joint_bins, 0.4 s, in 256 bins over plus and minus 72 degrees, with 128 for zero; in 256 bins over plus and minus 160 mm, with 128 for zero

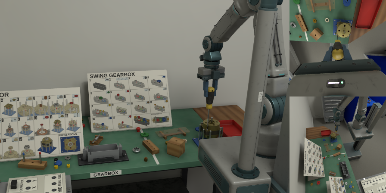R joints -15 10 -3 126 0 47 3, 415 80 270, -4 -2 -100, 17 -98 1, 31. Torso joints 597. Base. Camera -1018 715 846, 91 -21 -36, -22 -97 2

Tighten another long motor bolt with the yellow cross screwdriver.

121 127 118 129 135 126 206 51 128 128 128 128
